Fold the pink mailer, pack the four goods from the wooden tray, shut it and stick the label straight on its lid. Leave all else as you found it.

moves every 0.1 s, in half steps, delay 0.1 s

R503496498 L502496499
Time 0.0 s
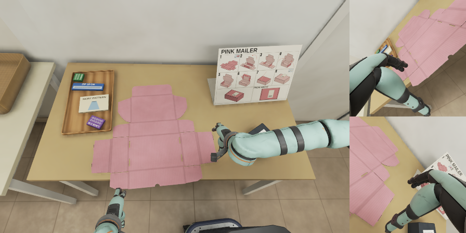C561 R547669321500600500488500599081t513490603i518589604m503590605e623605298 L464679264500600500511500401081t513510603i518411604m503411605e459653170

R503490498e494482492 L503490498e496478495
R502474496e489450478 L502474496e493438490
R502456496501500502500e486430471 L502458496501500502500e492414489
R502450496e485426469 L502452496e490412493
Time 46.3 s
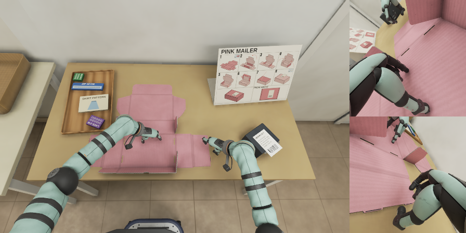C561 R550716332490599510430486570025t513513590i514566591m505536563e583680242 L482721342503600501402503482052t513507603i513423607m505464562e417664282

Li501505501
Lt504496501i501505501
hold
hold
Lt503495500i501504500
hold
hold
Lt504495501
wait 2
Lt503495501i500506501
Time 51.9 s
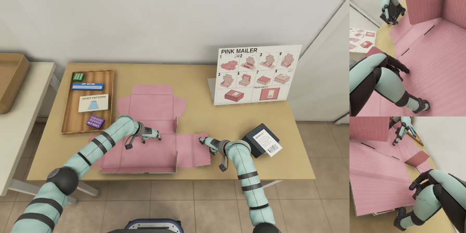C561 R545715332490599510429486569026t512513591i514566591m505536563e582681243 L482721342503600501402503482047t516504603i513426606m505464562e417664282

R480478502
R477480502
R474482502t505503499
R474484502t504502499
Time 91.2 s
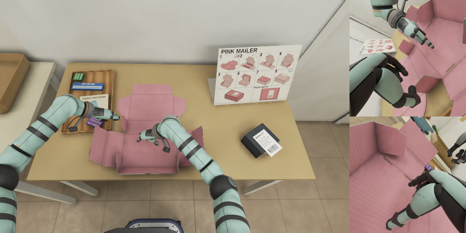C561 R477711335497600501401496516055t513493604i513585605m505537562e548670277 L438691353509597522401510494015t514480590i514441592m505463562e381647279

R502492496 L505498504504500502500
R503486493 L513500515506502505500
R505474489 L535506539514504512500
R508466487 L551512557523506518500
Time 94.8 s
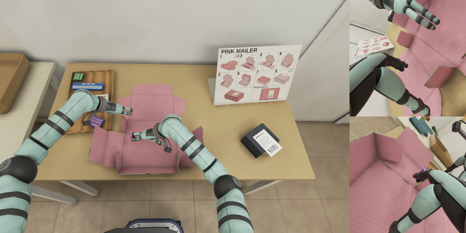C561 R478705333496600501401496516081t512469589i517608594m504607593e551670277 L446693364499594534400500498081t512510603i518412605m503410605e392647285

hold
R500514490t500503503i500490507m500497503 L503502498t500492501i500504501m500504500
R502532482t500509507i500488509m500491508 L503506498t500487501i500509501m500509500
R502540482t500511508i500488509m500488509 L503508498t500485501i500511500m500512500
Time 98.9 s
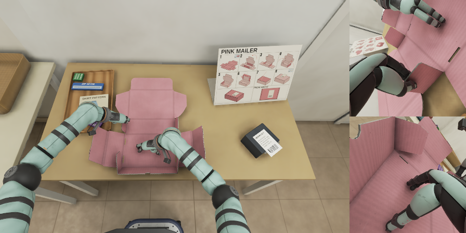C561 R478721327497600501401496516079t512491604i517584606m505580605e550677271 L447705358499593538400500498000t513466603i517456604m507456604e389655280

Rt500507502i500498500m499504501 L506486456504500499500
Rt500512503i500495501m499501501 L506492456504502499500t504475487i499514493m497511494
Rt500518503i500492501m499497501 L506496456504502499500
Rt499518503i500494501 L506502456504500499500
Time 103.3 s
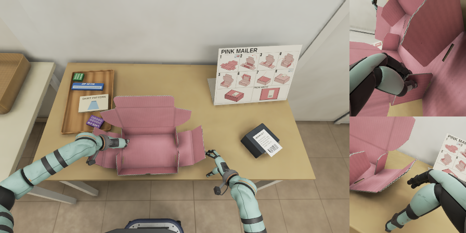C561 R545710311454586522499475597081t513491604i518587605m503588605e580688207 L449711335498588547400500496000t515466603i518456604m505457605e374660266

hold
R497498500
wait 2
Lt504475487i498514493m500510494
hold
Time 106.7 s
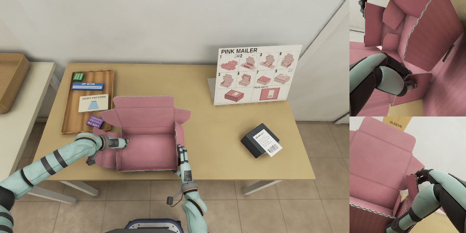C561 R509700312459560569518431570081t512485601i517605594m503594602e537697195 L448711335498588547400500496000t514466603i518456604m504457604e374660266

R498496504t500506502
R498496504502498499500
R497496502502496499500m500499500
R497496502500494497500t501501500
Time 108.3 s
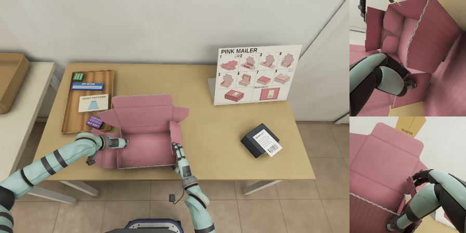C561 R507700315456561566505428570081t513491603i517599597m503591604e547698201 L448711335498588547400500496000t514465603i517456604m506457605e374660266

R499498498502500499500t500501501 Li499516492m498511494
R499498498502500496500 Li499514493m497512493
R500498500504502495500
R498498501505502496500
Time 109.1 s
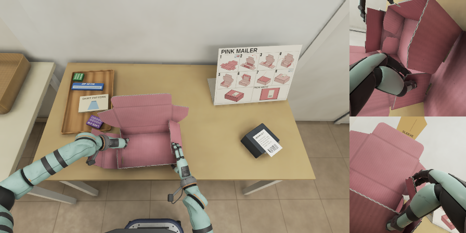C561 R506700316461560570502425566081t513492603i517600598m503590604e545699201 L448711335498588547400500496000t514466603i518456604m501458604e374660266

R498498501505500496500m501498501
R500498503505502496500
R500498503504502495500t500502501i500499500 Lt501476488i497514493m501507496
R498498501504502495500t500503502i500498501m500498501
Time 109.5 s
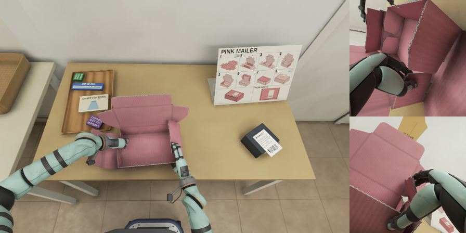C561 R506700317464560572500423564081t513492603i517598598m503589605e544699201 L448711335498588547400500495000t515466603i520456604m503457604e374660266

R498498501504502495500
R500500500504500495500 L502500499500500500500i495512494
R500500500503500498500t500504501i500499501m501498500
Rt500506501i500496502m501495500 Li497514493
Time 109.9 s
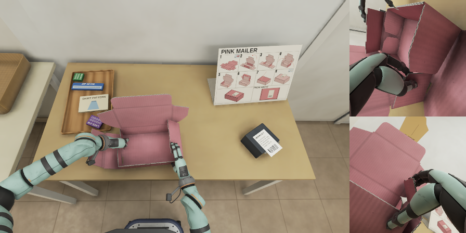C561 R506700317466559573499422562081t513494605i517597599m503588605e543699201 L448711335498588547400500495000t514465603i516455604m502457604e374660266

Rt500505501 Lt502478488i501518490
Rt500504501i500496502m500495500 Li502519490m502508496
Rt500504501m500496500
Ri501497502 Lt501478489i500518491
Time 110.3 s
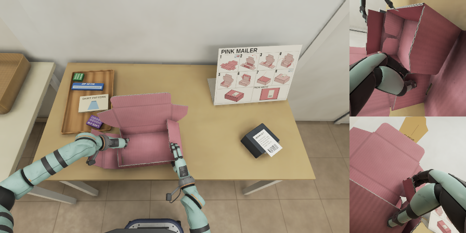C561 R506700317466559573499422562080t513497605i517593601m503585605e543699201 L448711335498588547400500495000t514465603i518455604m503457604e374660266

Rm500497500 Lt500478488i499517491
Rt500504501
Ri500497501m500497500
hold
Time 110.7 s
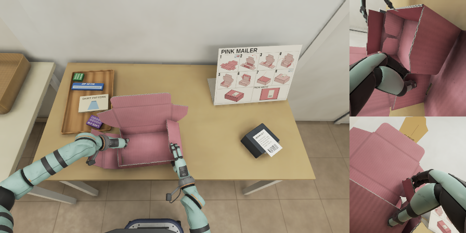C561 R506700317466559574499422562077t512498606i518592602m503583605e543699201 L448711335498588547400500495000t514465603i516455604m503457605e374660266

R501498502497496500500 Li500518491m501509495
R501498502496494501500
R500498503496492501500
R500498503494492499500 Li499517491m502507496
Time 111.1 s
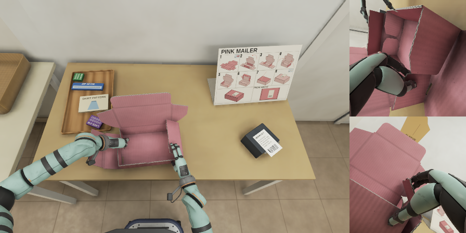C561 R506700317463560571496423564075t512499606i518590603m503582605e547699203 L448711335498588547400500495000t513465603i518455604m501458604e374660266

R500498503494492499500
R500498503496492501500
R501498504496492501500t501502500
R501498502496492501500
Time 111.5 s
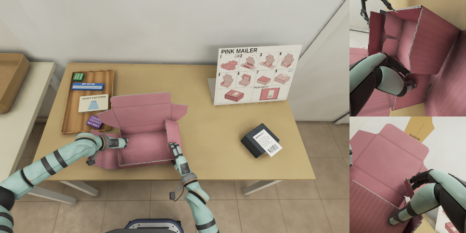C561 R506700318459563566492426566073t512500606i518590603m503582605e553698207 L448711335498588547400500495000t513465603i517455604m502457604e374660266

R501500502493492500500m500498500
R500500503493492500500t500502500
R500498503496492501500
R500498503496494501500 Lt499478489m502508496
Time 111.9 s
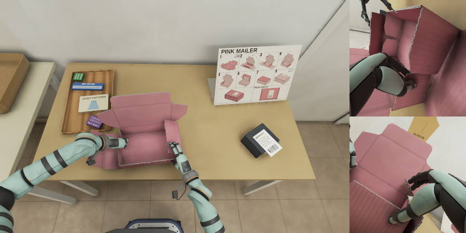C561 R506701319455566561489428569072t513501606i518589603m503581605e559697210 L448711335498588547400500495000t513465603i517455604m502457604e374660266

R500498503494494499500i500499501m500498501
R500498503494492499500
R500498503496492501500
R500500503493492500500
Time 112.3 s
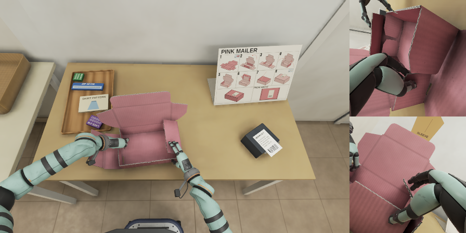C561 R506701319452568556485431571071t513501606i518589604m503581605e564696214 L448711335498588547400500495000t513465603i517455604m502458604e374660266

R498500504490490493500
R495500504488486487500
R494502502487486485500t500502500i500499500m500498500
R496502501486486483500
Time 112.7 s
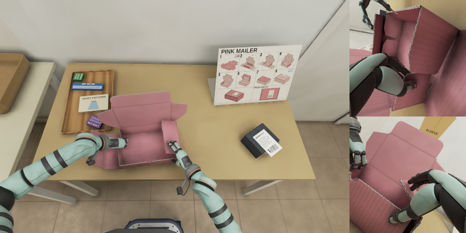C561 R505702320453576545473439575070t513502606i518588604m503580605e571693222 L448711335498588547400500495000t513465603i517455604m502458604e374660266

R497502502487486482500m500498500
R495502504486488483500t500504500i500498501m500495500
R494502502486488483500i500497502
R494502502486486483500
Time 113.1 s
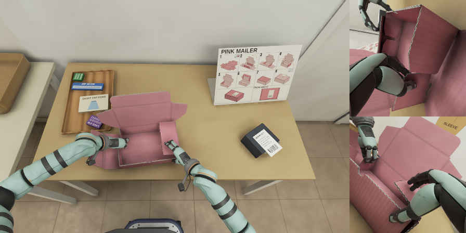C561 R504703320460586533459451577066t513504606i518587605m503579605e576689231 L448711335498588547400500495000t513465603i517455604m502458604e374660266

R497502502484490484500t500504499i500497501m500495500
R500502503485494486500t500505500i500497501
R500504503483494487500t499506500i500497501m500495500
R500502503482494486500t499508500i500496501m500494500
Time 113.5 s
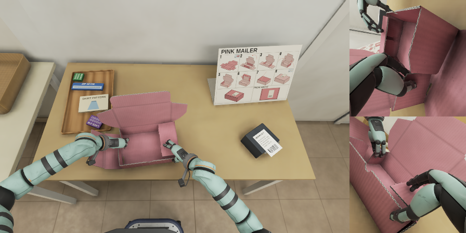C561 R504704320468593520449466579060t514507605i518583606m503577605e579684240 L448711335498588547400500495000t513465603i517455604m502458604e374660266

R500502503482494486500t499508499i500495501m500494500
R501502502486496488500t499508499i500496501m500494500
R501500502493498493500t500509498i500494500m500492499 Lt498478489i499517491m502508495
Rt500510498i500492499m500491499
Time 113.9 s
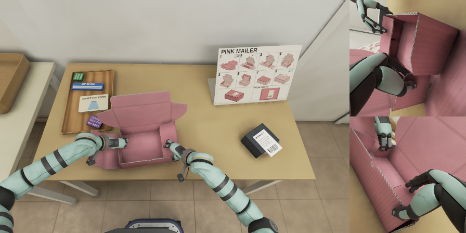C561 R504705321475596510444478580048t514514605i517577607m503572605e579681247 L448711335498588547400500495000t513466603i517455604m502458604e374660266

Rt500512498i500492499m500491499
Rt500509499i500495499m500493500
Rt499505499i500499499m500494500
Rt499502499m500495500
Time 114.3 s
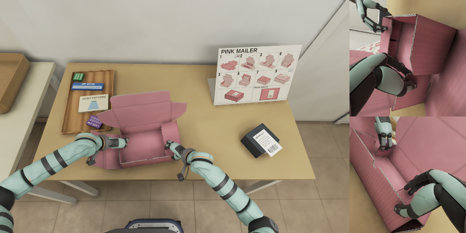C561 R504705321475596510444478580035t514519604i517569606m504565605e579681247 L448711335498588547400500495000t513466603i518455604m501458604e374660266

Rt499500500i500502499m500495500 Lt498484492i498512494m502506496
Rt499500500 L499498498t499495498i499504498m501502499
Rt499499500i500503500m500497500 Lt500501500i501499500m500499500
L500496500t500501500i502499500m500499500
Rt500499500 L502494499t500502500i501498500m499498500
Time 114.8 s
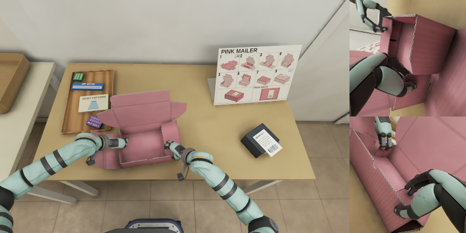C561 R504705321475596510444478580038t513517604i517571605m504564605e579681247 L448711335498588547400500495000t513467603i518454604m501457605e374660266

Rm500497500 Lt500502500i501498500m499498500
L500486497t500505500i501495500m500494500
L501448494t500505501i500495501m501493501
L503412493i499497501
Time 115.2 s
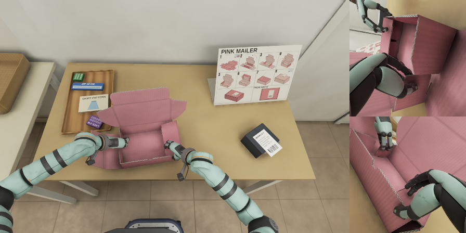C561 R504705321475596510444478580039t513516604i517572606m504563605e579681247 L448709335498588547400500495007t513471603i519450604m501452604e373657267

L501398492m502496501
L493402487498498497500t500503500i500497500m502495500
Rt500489500i500501500m500511500 L469424481491488484500t500505500i500494500m501494500
R500500497499500498500 L443452472486476473500t500505500
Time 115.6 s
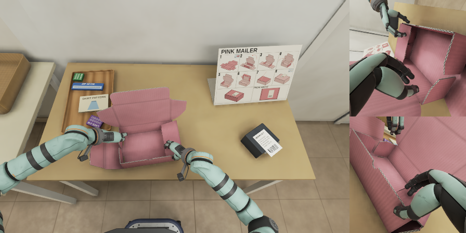C561 R504705321475596510444478580040t513516604i517572606m504564605e579681247 L447688333499589546400502493016t513475604i518447605m503446605e366647266

R500500497t500495501m500506501 L420476464480468465500m500497500
Rt500498500i500499500m499502500 L408492461478466459500
Rt500497500i500501500m499503500 L403498461477464458500
Rm499504500 L425500471481470467500
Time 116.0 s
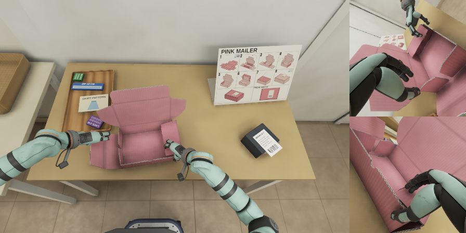C561 R504705321476597509444478580052t513507605i517573606m504572605e579681247 L429684325515593533409526468024t512479604i518442605m503442605e352642247

L468500486
Rm500503500
hold
R502498499 L499498498499498498500
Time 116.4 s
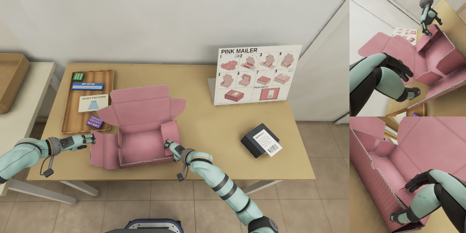C561 R504705321476597509444478580058t513504604i518574606m503576605e579681247 L423684322521593529416533458025t512479604i518442605m503442605e350641243

Rm500500501 L489498495496496495500
L475504489495490489500
L456518480491482477500
Rm500499500 L449536477490480473500
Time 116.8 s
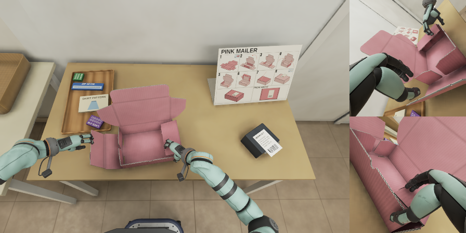C561 R504705321476597509444478580058t513504604i518574606m504576605e579681247 L419685321526593527421537451025t512479604i518442605m503442605e349642237

L464554484498488480500
Rm500498500 L483566493505496489500
L495570496507500493500
Rm500497500 L499558496507500493500
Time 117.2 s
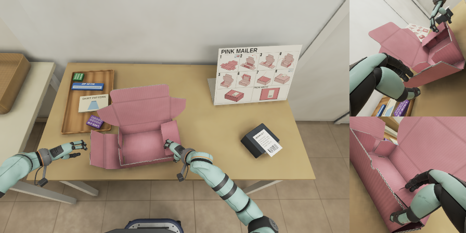C561 R504705321476597509444478580058t513504604i518574606m504576605e579681247 L412698318537588529430547446025t512479604i518442605m503442605e352657229

L500530497
Rm499497500
hold
hold
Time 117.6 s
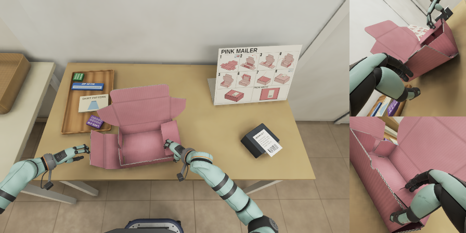C561 R504705321476597509444478580058t513504604i518574606m504576605e579681247 L412704318539587531432550447025t512479604i518442605m503442605e355662227

hold
Rm500496500
L503494498
hold
hold
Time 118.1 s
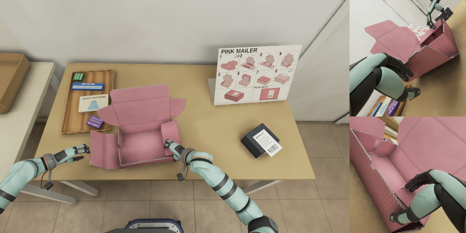C561 R504705321476597509444478580058t513504604i518574606m503575605e579681247 L412704318539587531432550447025t512479604i518442605m503442605e355662227

R503500500t500502500i500499500
R503502500t500505500i500496500m500494500
R503504500
R503506500i500497500
